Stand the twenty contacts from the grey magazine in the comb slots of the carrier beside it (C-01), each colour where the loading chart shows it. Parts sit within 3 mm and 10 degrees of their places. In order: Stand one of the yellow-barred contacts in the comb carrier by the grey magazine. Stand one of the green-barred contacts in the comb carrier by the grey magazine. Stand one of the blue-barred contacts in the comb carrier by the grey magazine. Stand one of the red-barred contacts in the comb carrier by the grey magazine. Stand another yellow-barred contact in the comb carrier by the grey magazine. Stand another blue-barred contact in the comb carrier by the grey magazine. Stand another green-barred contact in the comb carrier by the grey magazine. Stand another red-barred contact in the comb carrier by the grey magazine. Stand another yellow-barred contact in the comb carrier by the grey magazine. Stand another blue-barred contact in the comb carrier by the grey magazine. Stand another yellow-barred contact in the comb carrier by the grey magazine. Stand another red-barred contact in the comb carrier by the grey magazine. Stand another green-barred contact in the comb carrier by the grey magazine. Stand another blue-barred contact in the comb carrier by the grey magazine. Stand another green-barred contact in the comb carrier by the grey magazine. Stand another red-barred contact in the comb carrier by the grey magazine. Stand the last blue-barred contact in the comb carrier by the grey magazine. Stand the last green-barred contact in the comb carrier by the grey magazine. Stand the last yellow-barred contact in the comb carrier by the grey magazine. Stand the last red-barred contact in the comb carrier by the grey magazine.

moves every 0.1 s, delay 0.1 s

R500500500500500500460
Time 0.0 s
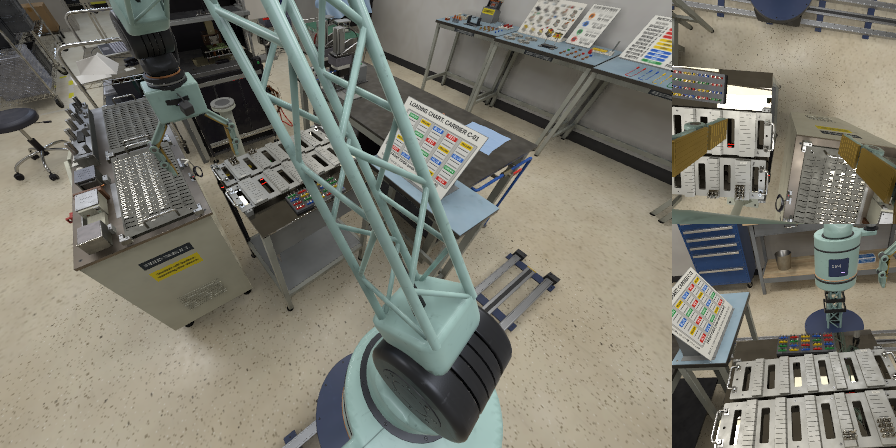C550 R395624414500600500418500443176e464473343

R503500502500502500460
R508500504500504500460
R516500509500508500500
R525501514500513500500
R531501517500517500500
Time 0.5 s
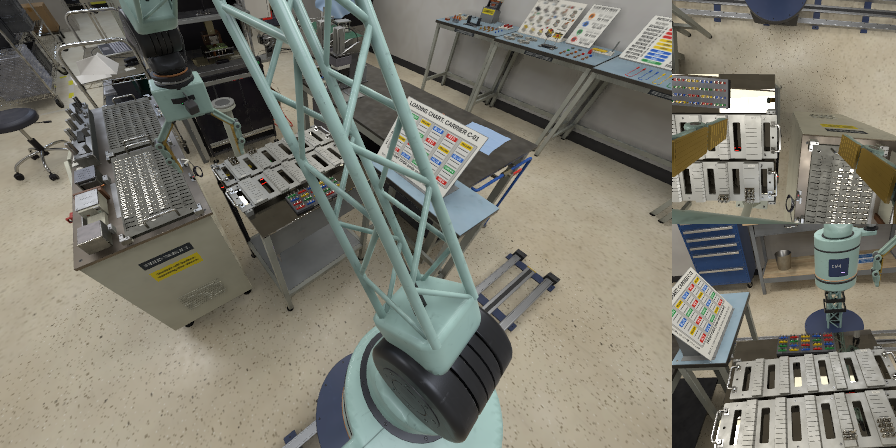C550 R402624417500600500411500454176e467472345

R534501518500518500500
R533502518500518499460
R533503519500518499460
R534504519500518499460
R535504518501518499460
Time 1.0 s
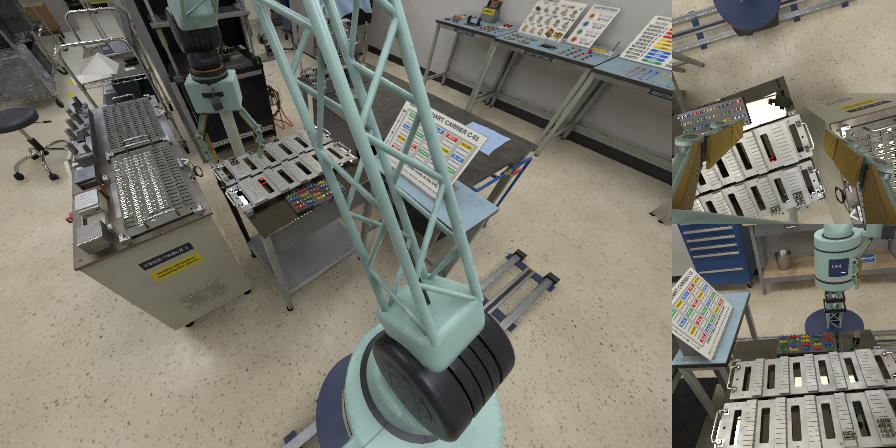C550 R420625427499600499401499488122e477471351

R533506518501518499460
R533507518501517499460
R533508519500517499460
R533509518500518499460
R532511518500518499460
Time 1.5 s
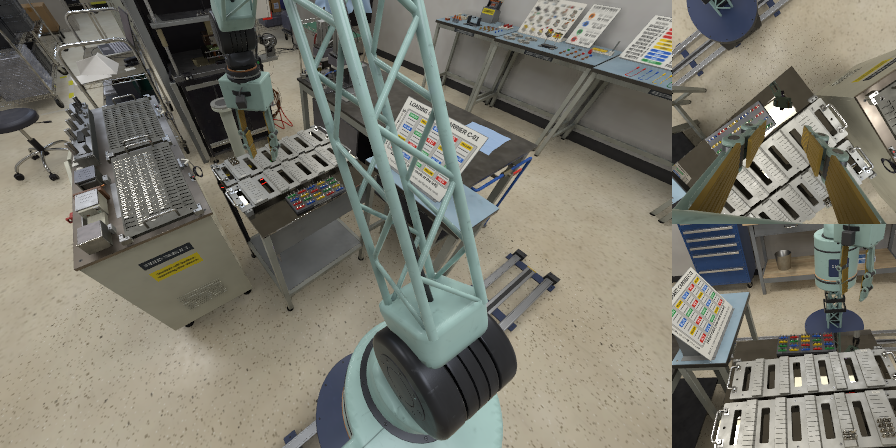C550 R439629438499600499402499522050e485472357

R532514517501518499463
R530516516501518499500
R529519516501518499500
R527522515501518499500
R525525514501518499500
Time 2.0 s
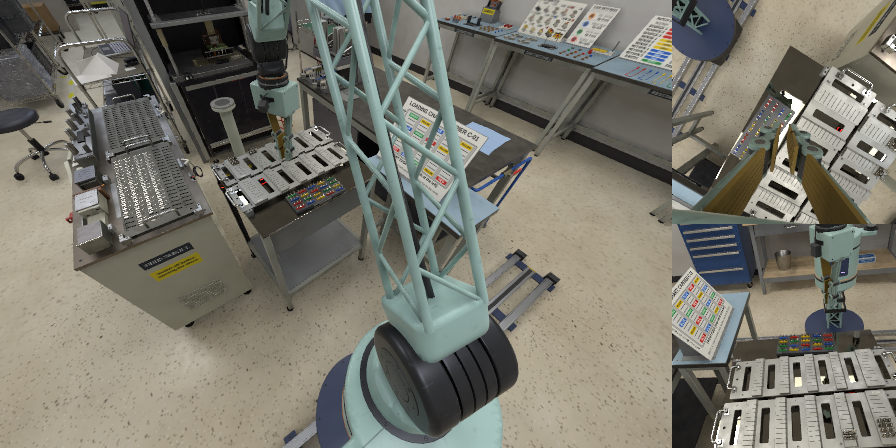C550 R455639446499600499416499554013e492476366

R522528512501518499500
R518532510501518499500
R513532506501517499500
R508530504501515499500
R503523502501511499500
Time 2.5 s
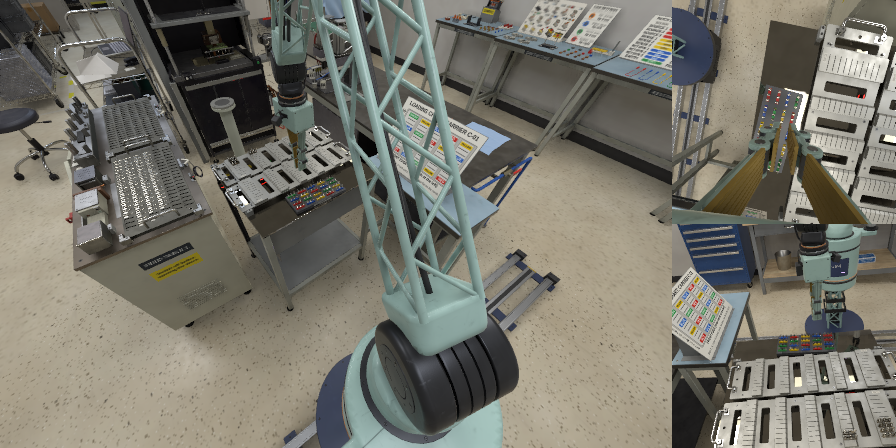C550 R464655451500600499438500579013e493484377

R501516501501507500500
R500507500501504500500
R500502500
hold
hold
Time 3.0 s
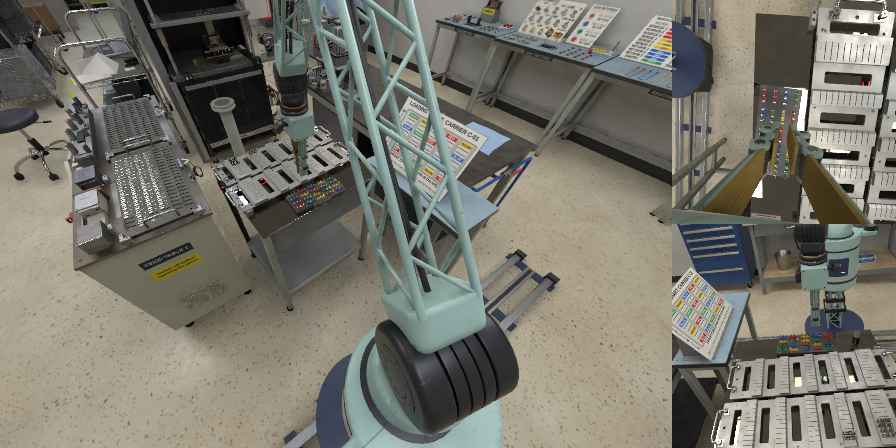C550 R464660452500600500444500583013e492486379

R500502500
R500513498
R500526497
R500540497
R500545497
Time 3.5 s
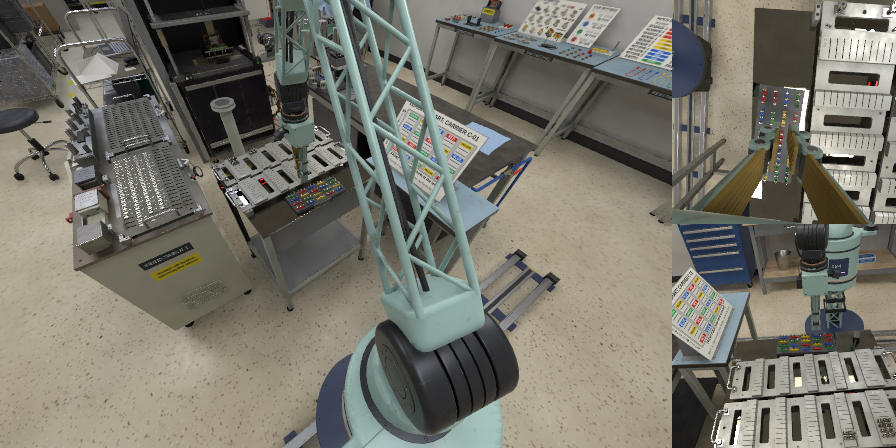C550 R464670451500600500444500583013e490492384

R500538498
R500523499501499500500
R500509500
hold
hold
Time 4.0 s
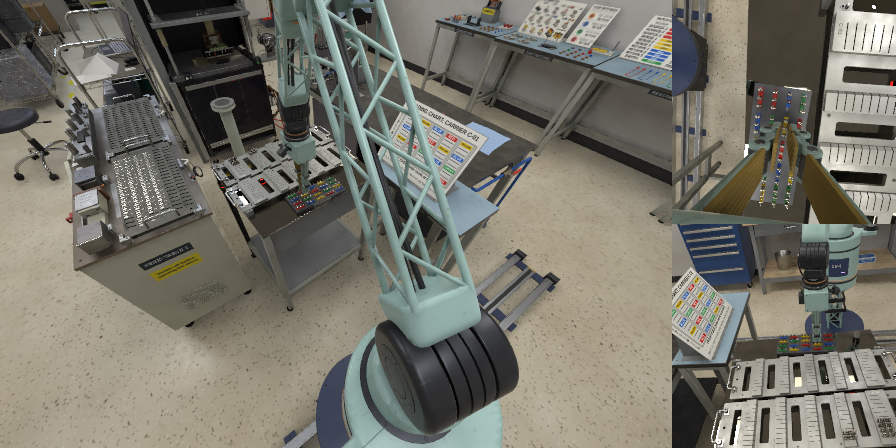C550 R464682450500600500443500582013e488499389

hold
hold
R500508500
R499514500
R499513501
